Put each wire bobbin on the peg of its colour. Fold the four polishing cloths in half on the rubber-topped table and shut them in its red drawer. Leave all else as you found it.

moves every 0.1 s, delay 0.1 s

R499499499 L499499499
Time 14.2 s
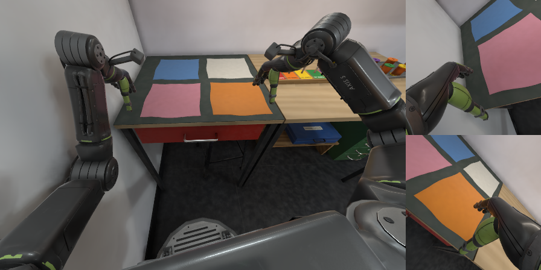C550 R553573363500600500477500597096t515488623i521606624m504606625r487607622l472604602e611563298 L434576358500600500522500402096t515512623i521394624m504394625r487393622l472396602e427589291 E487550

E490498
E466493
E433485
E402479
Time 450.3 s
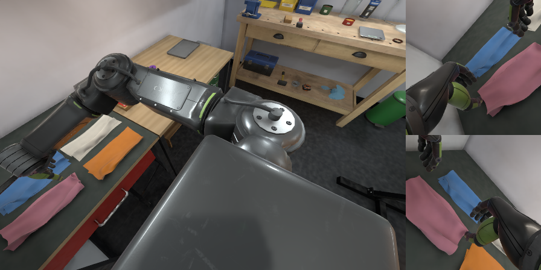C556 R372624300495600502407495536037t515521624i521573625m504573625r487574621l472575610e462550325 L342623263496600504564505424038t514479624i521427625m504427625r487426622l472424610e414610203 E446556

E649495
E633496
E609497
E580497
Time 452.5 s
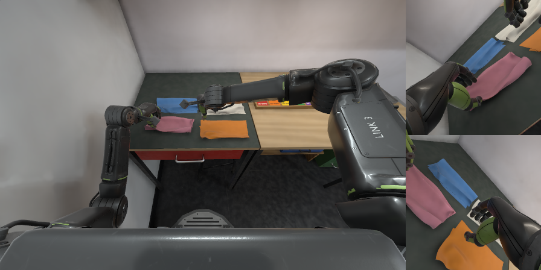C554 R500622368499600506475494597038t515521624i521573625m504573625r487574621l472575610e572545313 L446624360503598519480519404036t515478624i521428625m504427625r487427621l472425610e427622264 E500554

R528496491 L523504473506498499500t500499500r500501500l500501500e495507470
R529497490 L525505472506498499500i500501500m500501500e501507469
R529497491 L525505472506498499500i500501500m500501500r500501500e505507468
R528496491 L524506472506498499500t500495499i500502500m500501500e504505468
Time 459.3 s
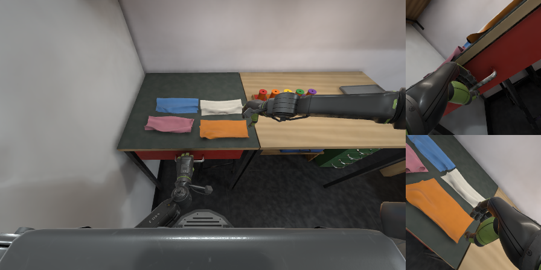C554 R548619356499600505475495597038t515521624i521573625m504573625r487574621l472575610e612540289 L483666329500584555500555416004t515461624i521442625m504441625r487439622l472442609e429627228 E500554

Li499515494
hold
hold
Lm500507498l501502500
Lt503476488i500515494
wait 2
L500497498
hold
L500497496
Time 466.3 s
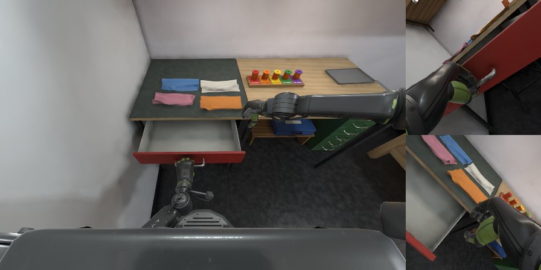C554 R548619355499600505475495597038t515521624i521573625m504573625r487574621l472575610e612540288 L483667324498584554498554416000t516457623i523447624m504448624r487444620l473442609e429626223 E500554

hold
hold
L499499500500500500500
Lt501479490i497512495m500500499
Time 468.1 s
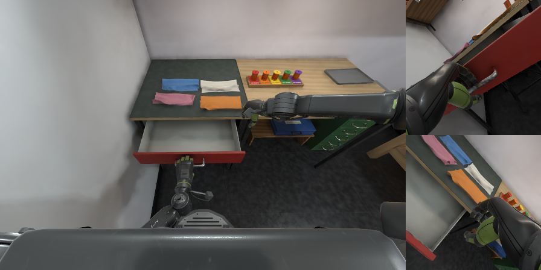C554 R548619356499600505475495597038t515521624i521573625m504573625r487574621l472575610e612540289 L483667324500584555500555416024t515473625i521434625m504433625r487433622l472431609e429626223 E500554

L499496498r500498500l500498500
L499494496
L499492495i499499500m500499500r500499500l500499500
L500490494
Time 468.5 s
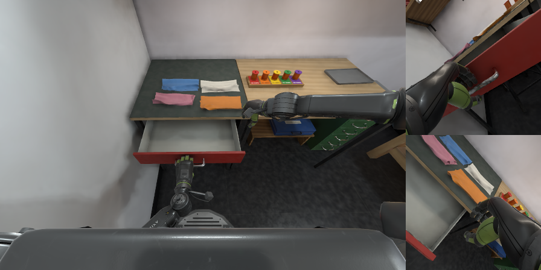C554 R548619356499600505475495597038t515521624i521573625m504573625r487574621l472575610e612540289 L483665323500584555500555416028t515475624i522432625m504432625r487431622l472429609e428626223 E500554

L500489493t500501500r500499500
L499488493
L499487495500501500500i500499500m500499500r500499500l500499500
L500484496499501500500
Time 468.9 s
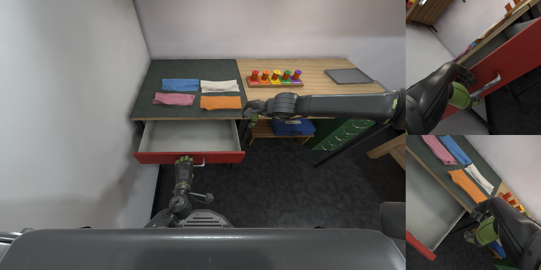C554 R548619356498600505475495597038t515521624i521573625m504573625r487574621l472575610e612540289 L483660321500584555500555416030t514476624i521431625m504431625r487430622l473429609e427625220 E500554

L501480498498502500500t501501500i500498500m500498500r500499500l500498500
L501478499497502500500
L501478500497502500500t500502500r500499500
L502478501498502500500r500499500l500499500
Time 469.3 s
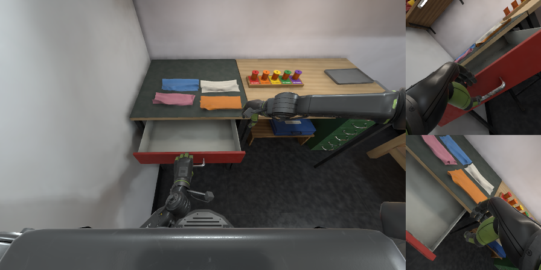C554 R548619356499600505475495597038t515521624i521573625m504573625r487574621l472575610e612540289 L483653320501585552498552415032t515476624i521429625m504429625r487429622l473427609e426625220 E500554

L502478503498503500500i500499500m500499500r500499500e496502513
L503479508497503500500t500501500r500499500e498503519
L504480512496503500500t500501500r500499500l500499500e503504522
L506480515496503500500e506504525
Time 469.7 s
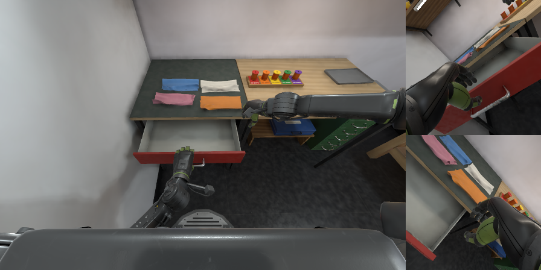C554 R548619356499600505475495597038t515521624i521573625m504573625r487574621l472575610e613540289 L485643323503588548494548412035t515478624i521428625m504428625r487428622l473426609e425626225 E500554

L506480516497503500500t500501500i500499500m500499500r500499500l500499500e506503527
L506480516497503500500l500499500e507502529
L506481516496503500500t500501500i500499500m500499500r500499500l500499500
L506482517496503500500t500501500
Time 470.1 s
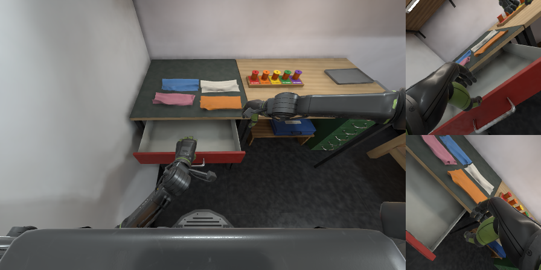C554 R548619356499600505475495597038t515521624i521573625m504573625r487574621l472575610e612540289 L488635330505590543490543410036t515479624i521427625m504427625r487427622l473425609e428627237 E500554

L506483518496503501500t500502500i500499500m500499500r500499500l500499500e504497537
L506486520495503501500e498493544
L506490523494503501500i500499500m500499500r500499500l500499500e497490545
L507492524494504501500e502489540
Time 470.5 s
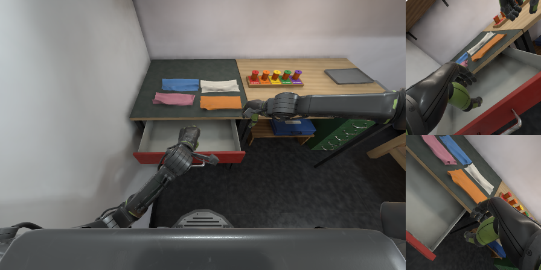C554 R548619356499600505475495597038t515521624i521573625m504573625r487574621l472575610e612540289 L492628338505593535485536408039t515480624i521426625m504426625r487426622l473424609e430626253 E500554

L507492525494504501500t500501500i500499500m500499500r500499500l500499500e503487538
L507492525494503501500e501484540
L507493524494503501500i500499500m500499500r500499500l500498500e499481539
L506493523494503500500e499480535
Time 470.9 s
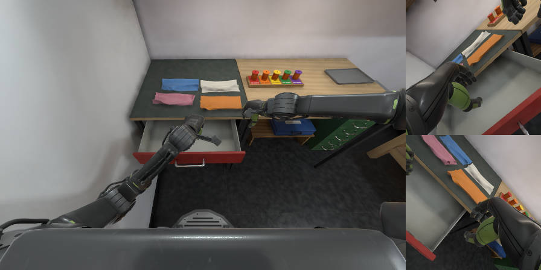C554 R548619355499600505475495597038t515521624i521573625m504573625r487574621l472575610e613540288 L495626349505596526479526406041t515481624i521426625m504425625r487425622l473423609e431620271 E500554

L505493520495502500500e499481530
L503495513497501500500e500487519
L501497506499501500500
L501498502
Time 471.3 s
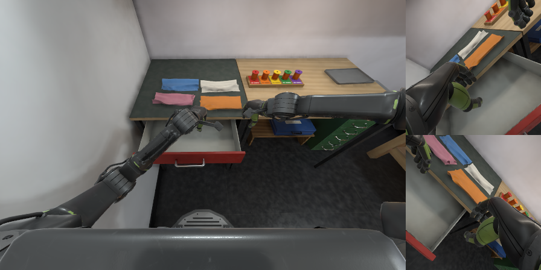C554 R548619355499600505475495597038t515521624i521573625m504573625r487574621l472575610e613540288 L498624356505598519476520405041t515481624i521425625m504425625r487425622l473422609e430612283 E500554

hold
L499499499500500500500
hold
B501500500
B508497501
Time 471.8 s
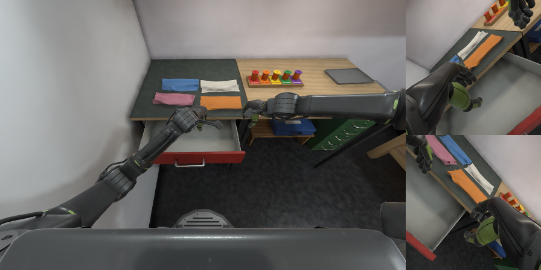C554 R548619355499600505475495597038t515521624i521573625m504573625r487574621l472575610e613540288 L498624357505598519476520405041t515481624i521425625m504425625r487425622l473422609e431612284 E500554

B520492502
B530488503
B531487503
B524490502
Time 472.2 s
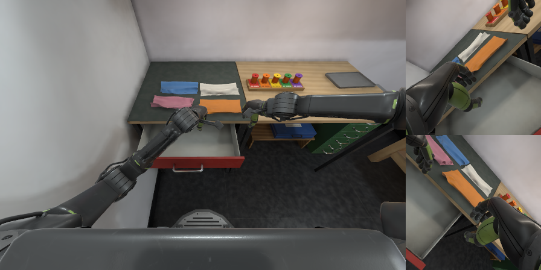C554 R549619356499600505475494597038t515521624i521573625m504573625r487574621l472575610e612540287 L498624358505598519476520405041t515481624i521425625m504425625r487425622l473422609e431612284 E500554

B511495501
hold
hold
hold
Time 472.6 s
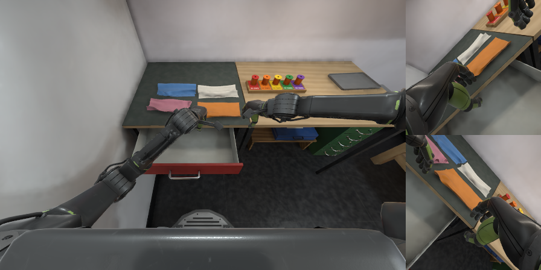C554 R548619354498600505475495597038t515521624i521573625m504573625r487574621l472575610e612540287 L497623356505598519476520405041t515481624i521425625m504425625r487425622l473422609e430612283 E500554

hold
R502503505
hold
hold
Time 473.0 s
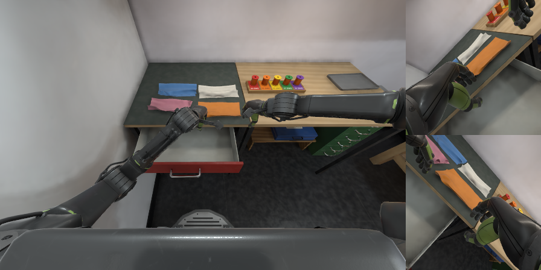C554 R548619355499600505475495597038t515521624i521573625m504573625r487574621l472575610e612540288 L498624357505598519476519405041t515481624i521425625m504425625r487425622l473422609e431612284 E500554

hold
hold
R499500501 L499500501
R499502505t500499500i500501500m500501500r500501500l500501500 L500501505499500500500
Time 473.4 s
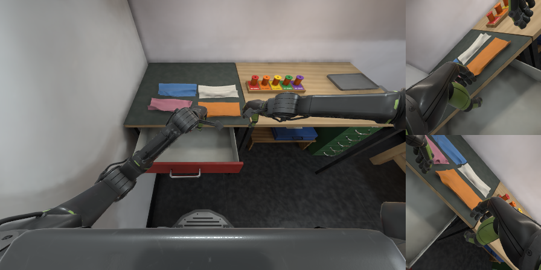C554 R548619355499600505475494597038t515521624i521573625m504573625r487574621l472575610e613540288 L498624357505598519476520405041t515481624i521425625m504425625r487425622l473422609e431612284 E500554

R498505510 L500502510498500500500
R497506516t500498500i500501500l500502500 L499503514498500501500t500501500i500499500m500499500r500499500
R496508519m500501500r500501500 L499504518497500501500
R495509521t500498500i500501500m500502500r500501500l500502500 L499505520497501500500
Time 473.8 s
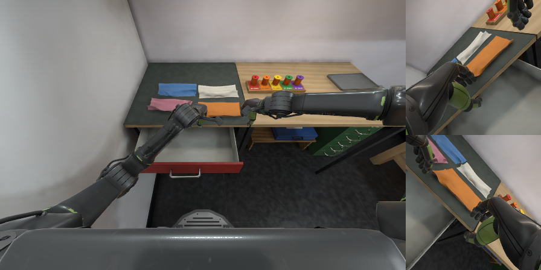C554 R548621361498600505475495597040t515520624i521574625m504574625r487575621l472577610e610541291 L498625362504599516476516404042t514481624i521425625m504425625r487424622l473422609e432610286 E500554

R495509521r500501500 L499505520497501500500
R496509521i500502500r500502500 L499505519497500501500t501501500
R496509521500501500500 L499505519497500501500
R497509520 L499506519497500501500
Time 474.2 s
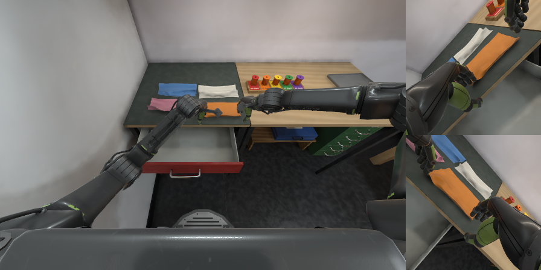C554 R546626371499600505475495597043t515518624i521576625m504576625r487576621l472578610e604544297 L498628371503599510475511404043t515482624i521424625m504424625r487424622l473422609e436606291 E500554

R497510518 L500506517498500500500
R497510517 L499506515499500500500
R497510516 L499507514499500501500
R497509515 L499507513499500501500
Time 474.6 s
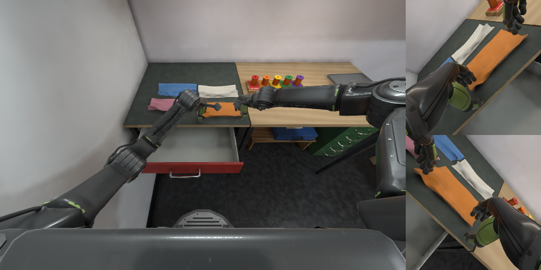C554 R545631379498600504476495597043t515518624i521576625m504576625r487577621l472578610e597547302 L498632379502600506474507404044t515482624i521424625m504424625r487424622l473422609e440602295 E500554

R497510513500500499500 L499508512499500500500
R497509512 L499507510499500500500
R498508508 L499506507
R499506503 L499504504
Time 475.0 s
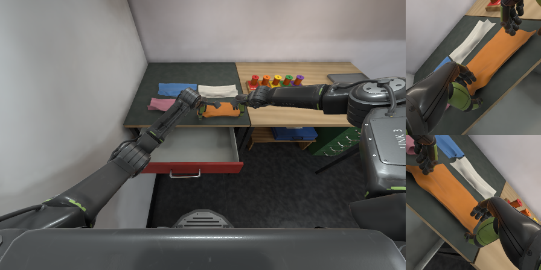C554 R544636385499600504476496597043t515518624i521576625m504576625r487577621l472578610e591550306 L498635383501600504474504403044t515482624i521424625m504424625r487424622l473422609e443599298 E500554

R499505501 L500504500
R498504499 L500504499
R499504499500500500500 L499505499
R499504500e494503503 L499505500
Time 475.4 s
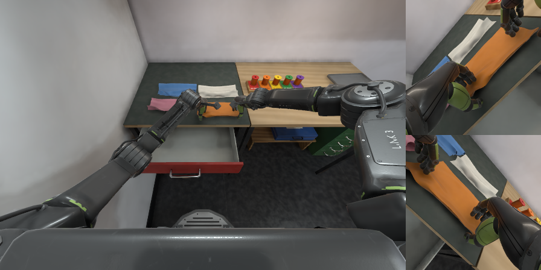C554 R544639386499600504476496597043t515518624i521576625m504576625r487577621l472578610e589552307 L498638385501600504474505403044t515482624i521424625m504424625r487424622l473422609e444599298 E500554

R499504499e494501503 L499504500
R499503499 L499503499
R499502499
L499500499
